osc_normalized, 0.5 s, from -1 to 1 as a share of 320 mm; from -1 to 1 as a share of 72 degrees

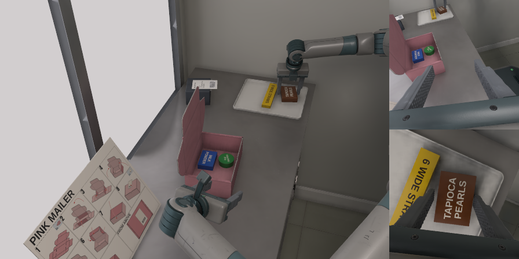R 496 -656 32, 8 -29 -95, -96 -28 0, 78. L 531 230 246, -12 -86 -49, -99 14 0, 80. Base. Camera 304 962 1051, 30 -73 -61, -93 -35 -4

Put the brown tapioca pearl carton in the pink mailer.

[0.001, -0.001, -0.010, 0.000, -0.005, 0.001, -0.08, 0.000, 0.000, 0.000, 0.000, 0.000, 0.000, -0.26, 0.000, 0.000, 0.000]
